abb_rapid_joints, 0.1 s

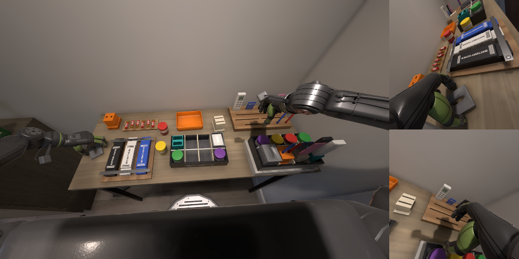R joints 114 76 -123 130 51 -68 78, 427 -317 201, 0 0 -100, 97 -25 0, 57, tips 15 11 125, 24 83 126, 6 83 126, -10 40 66, -22 39 59. L joints 48 76 -78 69 135 -52 -91, 410 481 20, 1 0 -100, -54 84 0, 71, tips 15 -4 125, 24 -89 126, 7 -90 125, -10 -40 66, -21 -39 59. Torso joints 465. Base. Head -3 56. Camera 93 -3 622, 56 -3 -83, -6 -100 0
T_ROB_R: MoveAbsJ [114.3,75.8,-122.9,130.1,51.4,-67.9,78.3], vmax, fine, tool0;
T_ROB_R: g_MoveTo 57.1;
T_ROB_R: Set_thumb [15.2,10.7,124.6];
T_ROB_R: Set_index [23.8,82.8,125.5];
T_ROB_R: Set_middle [6.2,82.8,125.6];
T_ROB_R: Set_ring [-10.0,40.2,65.8];
T_ROB_R: Set_little [-21.7,38.8,59.2];
T_ROB_L: MoveAbsJ [48.3,75.7,-77.7,69.2,135.0,-51.7,-91.2], vmax, fine, tool0;
T_ROB_L: g_MoveTo 70.6;
T_ROB_L: Set_thumb [15.0,-4.0,124.8];
T_ROB_L: Set_index [24.1,-89.5,125.5];
T_ROB_L: Set_middle [6.6,-89.8,125.1];
T_ROB_L: Set_ring [-10.0,-40.4,65.7];
T_ROB_L: Set_little [-21.5,-39.2,59.4];
Set_torso [465.0];
Set_base [0.0,0.0,0.0];
Set_head [-3.4,55.7];

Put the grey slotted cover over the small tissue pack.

T_ROB_R: g_MoveTo 57.0;
T_ROB_R: Set_thumb [15.4,10.8,124.6];
T_ROB_R: Set_index [23.8,83.4,125.5];
T_ROB_R: Set_ring [-10.1,40.1,65.6];
T_ROB_R: Set_little [-20.9,39.5,59.4];
T_ROB_L: MoveAbsJ [47.5,75.1,-77.6,68.5,135.4,-51.2,-92.0], vmax, fine, tool0;
T_ROB_L: Set_thumb [15.1,-3.3,124.7];
T_ROB_L: Set_index [24.0,-89.9,125.4];
T_ROB_L: Set_ring [-10.0,-39.9,65.2];
T_ROB_L: Set_little [-20.8,-39.1,58.8];
